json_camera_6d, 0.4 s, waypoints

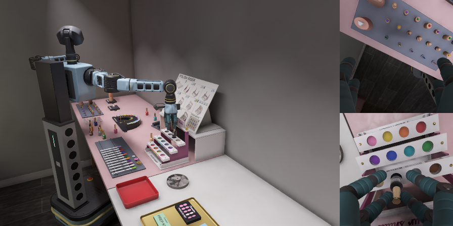R 4 71 1307, 1 94 33, -23 -32 92, 26, tips 19 -21 131, 19 21 131, -19 13 132, -19 -13 132. L -810 -272 2116, 1 94 33, 82 18 -55, 112, tips 19 66 131, 19 -66 131, -19 -66 131, -19 66 131. Base. Camera 1458, -1 -94 -33
{"right": {"position": [0.004, 0.071, 1.307], "rotation": [-0.973, 0.085, -0.213, -0.229, -0.322, 0.919], "gripper": 0.026, "thumb": [0.019, -0.021, 0.131], "index": [0.019, 0.021, 0.131], "middle": [-0.019, 0.013, 0.132], "ring": [-0.019, -0.013, 0.132]}, "left": {"position": [-0.810, -0.272, 2.116], "rotation": [0.579, -0.277, 0.767, 0.815, 0.185, -0.549], "gripper": 0.112, "thumb": [0.019, 0.066, 0.131], "index": [0.019, -0.066, 0.131], "middle": [-0.019, -0.066, 0.131], "ring": [-0.019, 0.066, 0.131]}, "base": [0.000, 0.000, 0.000]}

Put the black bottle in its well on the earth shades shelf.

{"right": {"position": [0.002, 0.085, 1.311], "rotation": [-0.975, 0.083, -0.206, -0.222, -0.329, 0.918], "gripper": 0.027, "thumb": [0.019, -0.021, 0.131], "index": [0.019, 0.022, 0.131], "middle": [-0.019, 0.006, 0.130], "ring": [-0.019, -0.006, 0.130]}, "left": {"position": [-0.810, -0.272, 2.116], "rotation": [0.579, -0.277, 0.767, 0.815, 0.185, -0.549], "gripper": 0.112, "thumb": [0.019, 0.066, 0.131], "index": [0.019, -0.066, 0.131], "middle": [-0.019, -0.066, 0.131], "ring": [-0.019, 0.066, 0.131]}, "base": [0.000, 0.000, 0.000]}
